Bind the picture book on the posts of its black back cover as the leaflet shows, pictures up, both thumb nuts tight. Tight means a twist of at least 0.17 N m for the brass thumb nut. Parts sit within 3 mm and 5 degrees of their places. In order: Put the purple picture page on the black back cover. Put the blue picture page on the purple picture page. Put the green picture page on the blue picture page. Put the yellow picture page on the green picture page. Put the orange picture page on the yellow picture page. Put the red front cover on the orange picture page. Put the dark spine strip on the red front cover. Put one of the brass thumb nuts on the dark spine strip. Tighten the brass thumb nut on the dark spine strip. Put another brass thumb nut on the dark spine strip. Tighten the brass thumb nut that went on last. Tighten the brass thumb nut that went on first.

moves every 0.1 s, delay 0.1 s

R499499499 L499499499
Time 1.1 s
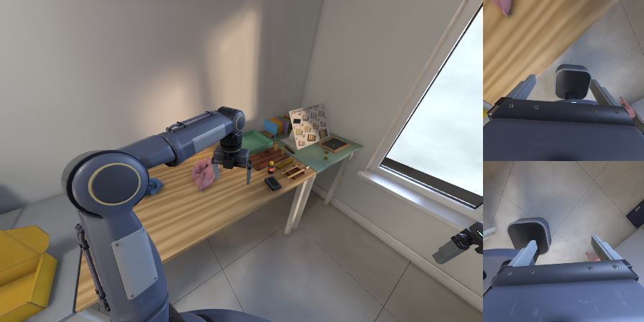C537 R635611285500600500597500476110e584544226 L492607356500600500597500476110e448547291 E514536

R499497499 L499497499
R499491499e500492500 L499492499e500492500
R499483499e500483500 L499484499e500483500
R499477499e500478500 L499477499e500479500
R499474499e500480500 L499474499e501480501
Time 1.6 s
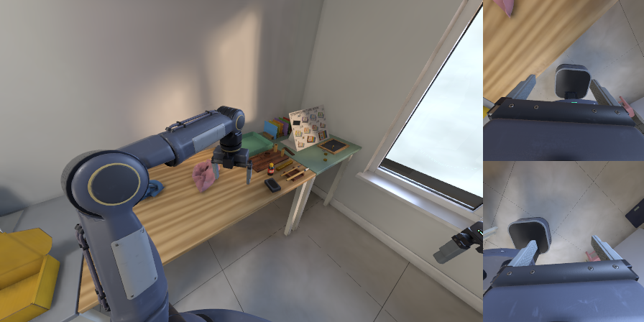C537 R635610285500600500597500476110e584544226 L492606356500600500597500476110e448547291 E514536

R500475500e500480500 L500475500e501480501
R500479499e501480501 L500479499e501480501
R499479499e500479500 L499479499e500479500
R499479499e500480500 L499479499e500480500
R499479500e500480500 L499479499e500480500
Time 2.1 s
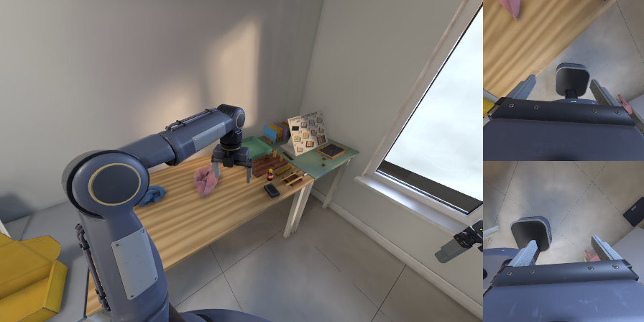C537 R635609285500600500597500476110e584544226 L492605356500600500597500476110e449547291 E514536

R499480500e501480501 L499480499e500480500
R499484499e501480501 L499484499e500480501
R499492498e500485501 L499492499e500486501
R499497499
hold
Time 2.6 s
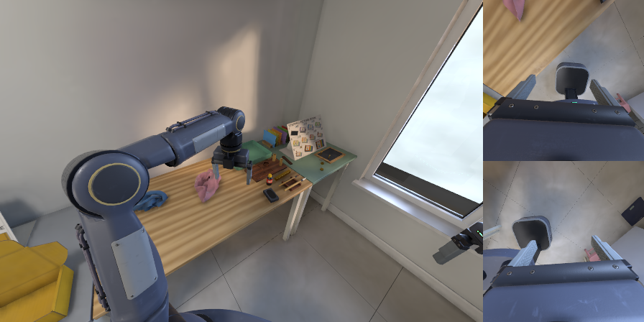C537 R635612285500600500597500476110e584544227 L492607356500600500597500476110e448547291 E514536

hold
hold
hold
B500499501
B501496503
B503492506
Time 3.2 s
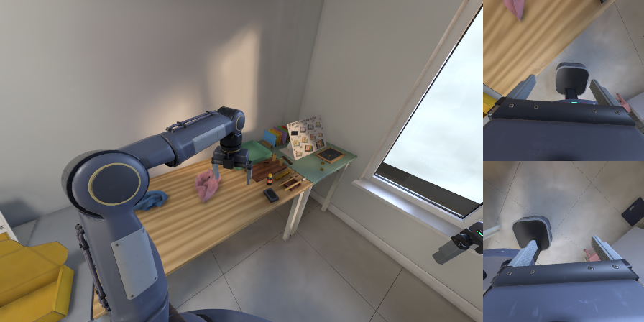C537 R636611285500600500597500476110e584544227 L492607356500600500597500476110e449547291 E514536

B505487509
B506483512
R501500499 B507479515
B508475517
B510471521
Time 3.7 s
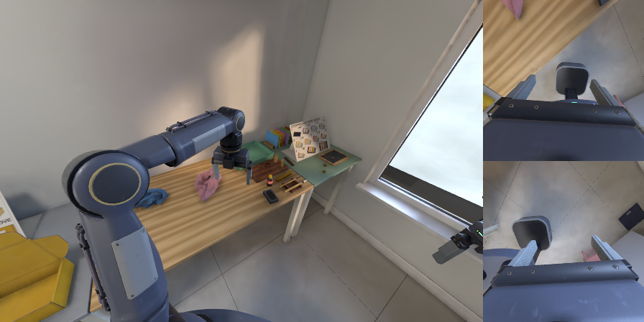C537 R636611285500600500597500476110e585544227 L492607356500600500597500476110e449547291 E514536

B511468523
B512463526
B513461528
B515457531
B517454533
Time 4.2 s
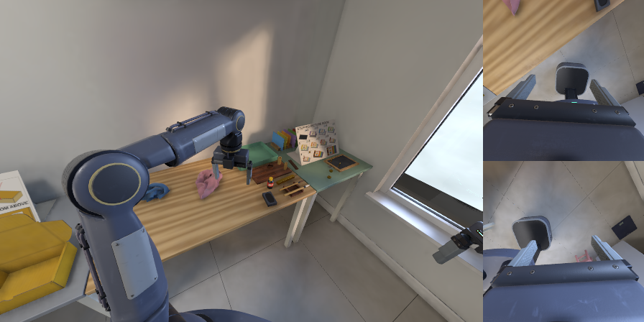C537 R636611285500600500597500476110e584544227 L492607356500600500597500476110e449547291 E514536

B518450536
B519447537
B520445539
B521443542
B521440543
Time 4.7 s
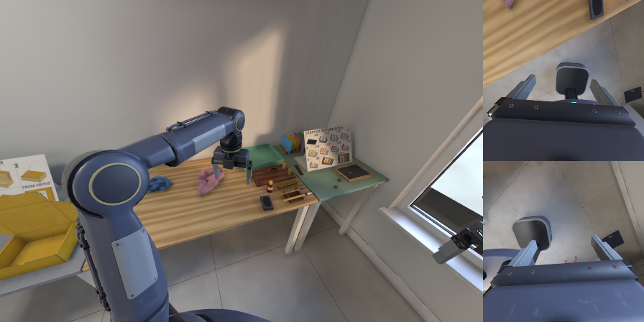C537 R636611285500600500597500476110e584544227 L492607356500600500597500476110e449547291 E514536

B522438544
B523438545
B524434548
B524433548
B525434547
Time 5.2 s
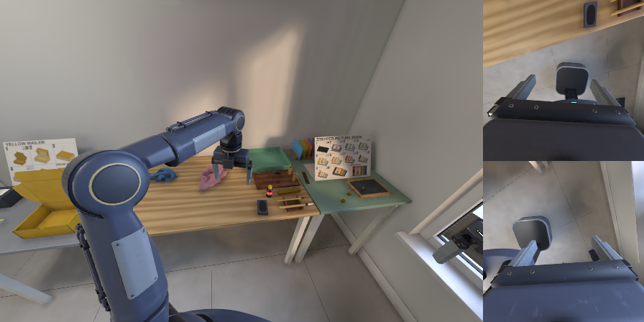C537 R635611285500600500597500476110e584544227 L492607356500600500597500476110e448547291 E514536

B526432549
B525431550
B525431550
B526431550
B526430550
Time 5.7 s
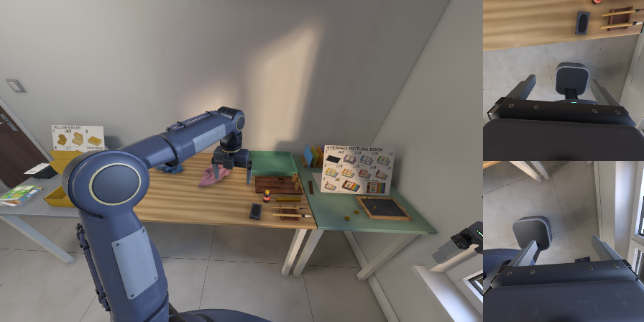C536 R636611285500600500597500476110e584544227 L492607356500600500597500476110e448547291 E514536

B526430550
B525431550
B524434548
B525433548
B524436546
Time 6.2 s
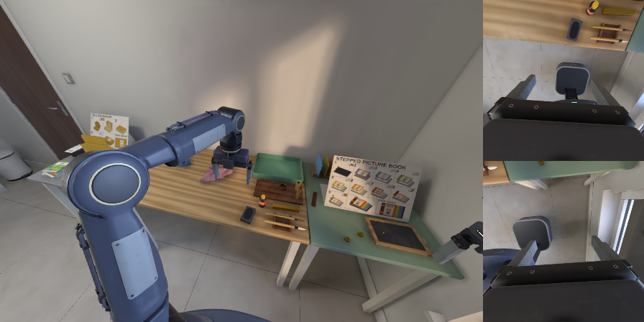C537 R635611285500600500597500476110e584544227 L492607356500600500597500476110e448547291 E514536

B523437546
B522438545
L498499499 B522439543
B521441542
B520446539
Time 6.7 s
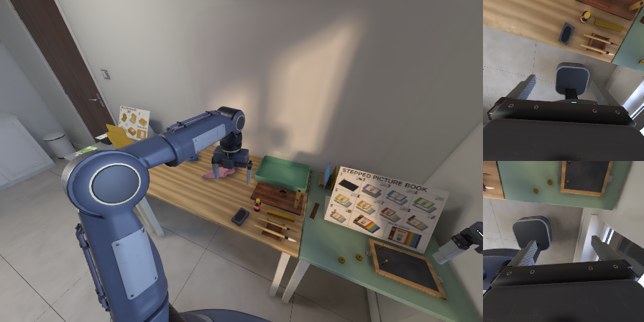C537 R635611285500600500597500476110e583544227 L492607356500600500597500476110e448547291 E514536

B519447538
B518449536
B517453534
B515457531
B514460528
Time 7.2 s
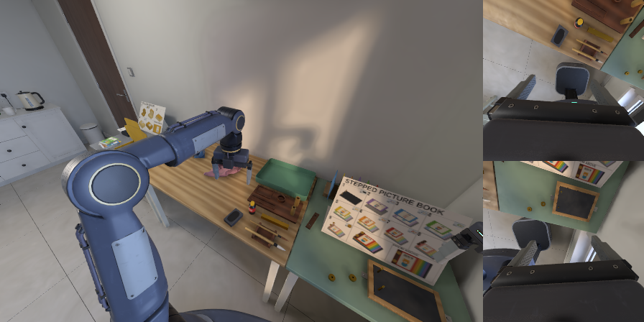C537 R635611285500600500597500476110e583544227 L492607356500600500597500476110e448547291 E514536

B513463527
B512466524
B510471520
B508475518
B507479516
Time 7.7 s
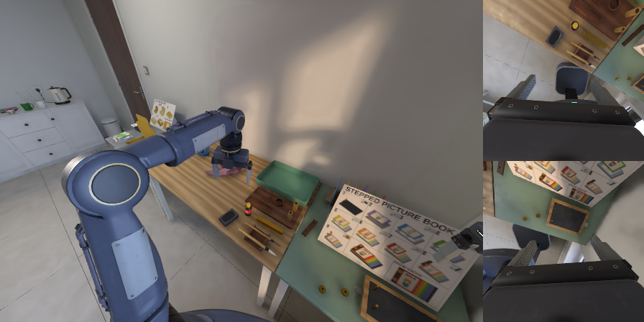C537 R635611285500600500597500476110e583544226 L492607356500600500597500476110e448547291 E514536

B506483513
B505486510
B503490506
B501495503
hold
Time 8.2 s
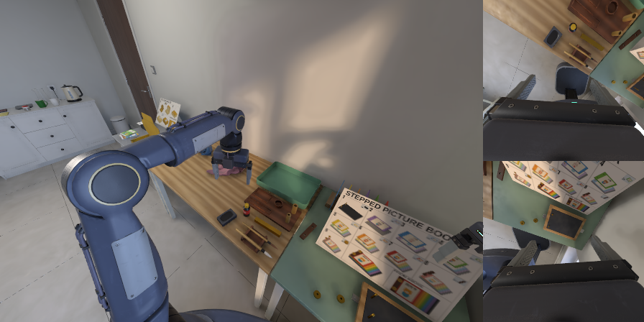C537 R635611285500600500597500476110e583544226 L492607356500600500597500476110e448547291 E514536

hold
hold
hold
hold
hold
E496506
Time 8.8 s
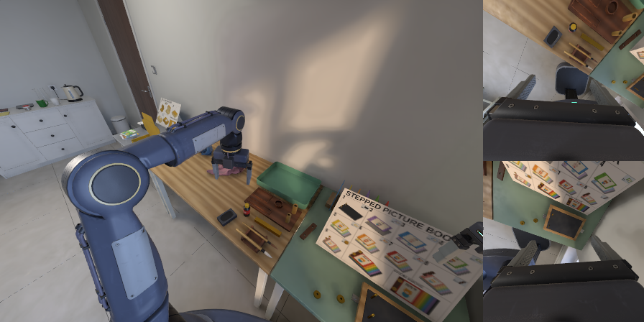C537 R636611285500600500597500476110e584544227 L492607356500600500597500476110e448547291 E514536

E482526
E467547
E460557
E469545
hold
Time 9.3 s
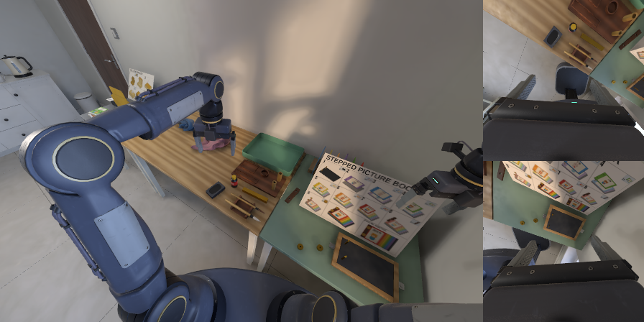C548 R625606306500600500600500491110e583539240 L473601355500600500600500491110e439541284 E505548

hold
hold
hold
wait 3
B507499502
B521497506
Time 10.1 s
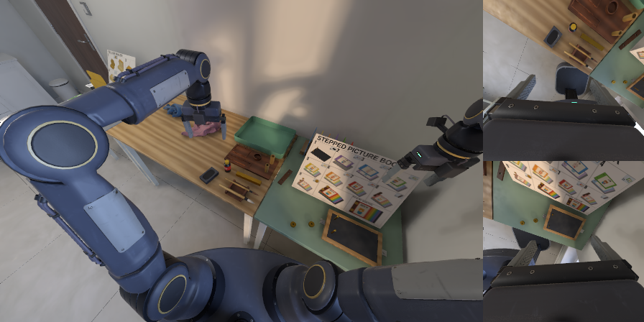C550 R623605309500600500600500493110e582538244 L470601354500600500600500493110e438540284 E504550

B532495508
B534494509
B525496507
B511498503
hold
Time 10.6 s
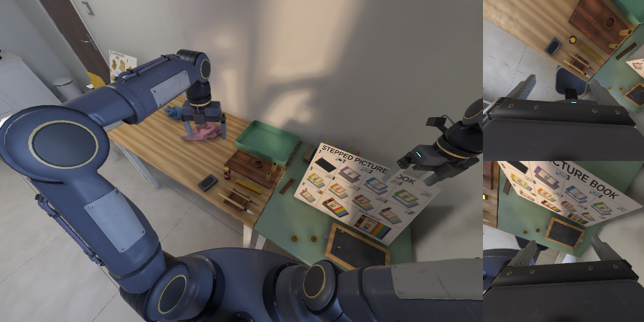C551 R623605308500600499600500493110e582538240 L470601354500600499600500493110e437540281 E504550

hold
hold
hold
hold
hold
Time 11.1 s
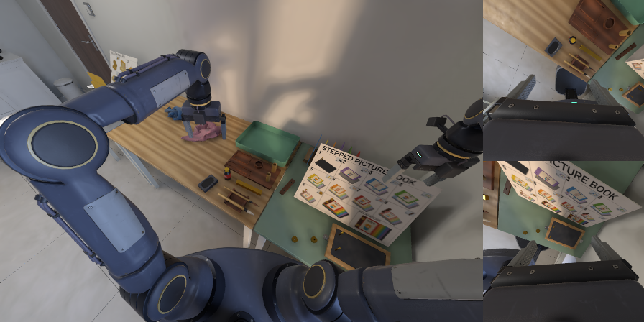C551 R623605309500600500600500493110e582538242 L470601354500600500600500493110e438540283 E504550

R502504508502501499460 L508503499501503497460
R506510520503503499460 L520509500502506493460
R511517536506506498460 L534516501503509489460
R515521548508508497500 L545520501504513485500
R517521556510509497500 L553522501505515483460
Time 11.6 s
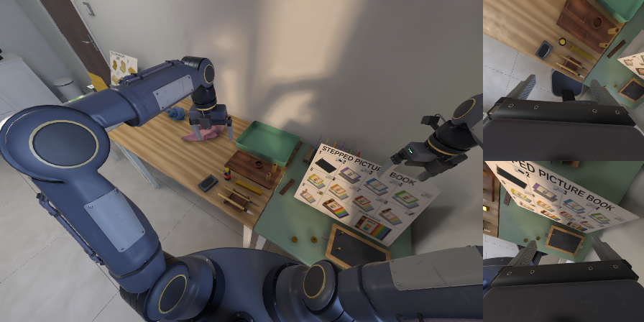C551 R627611321502600506599499486105e587540253 L482606355512599502598488482097e438541285 E504550

R517519563512510496460 L557524501505516481460
R515512569513511495460 L559524499505518480460
R512505572514511495460 L560523497506519479460
R510503570514511495470 L558520494506518478473
R509507569513511495500 L558519490506519477500
